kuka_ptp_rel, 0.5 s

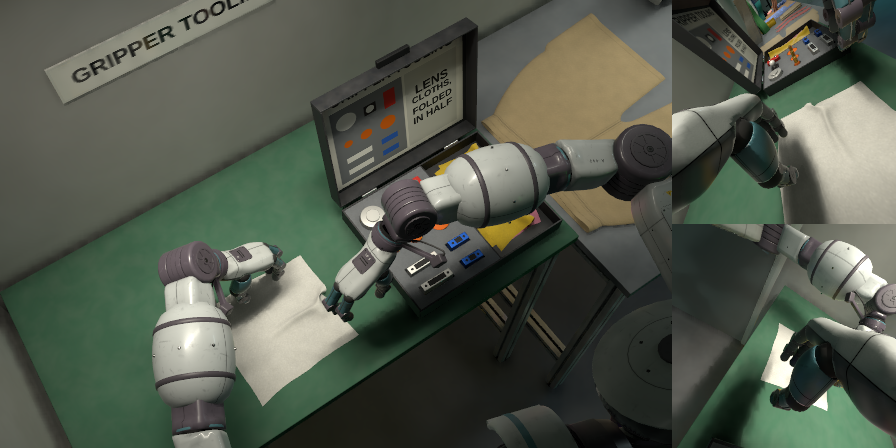R joints 135 2 -86 94 109 -58 -15, 530 353 125, -1 -1 -100, -26 96 -1, 58, tips 21 19 154, 30 97 154, 6 97 155. L joints 99 83 -55 92 117 -76 -56, 663 545 52, 1 0 -100, -46 89 -1, 58, tips 22 -18 153, 30 -97 155, 6 -97 154. Torso joints 283. Base. Camera -41 510 1490, 48 -10 -87, -27 -96 -4

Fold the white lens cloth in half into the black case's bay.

R: PTP_REL {A1 -2.99, A2 -10.86, A3 -3.01, A4 -8.82, A5 -2.74, A6 3.15, A7 -0.78}
R: GRIP(58.0)
L: PTP_REL {A1 -0.67, A2 -2.88, A3 -0.38, A4 -4.40, A5 1.58, A6 -5.03, A7 -9.79}
SET_torso({t1 2.5})
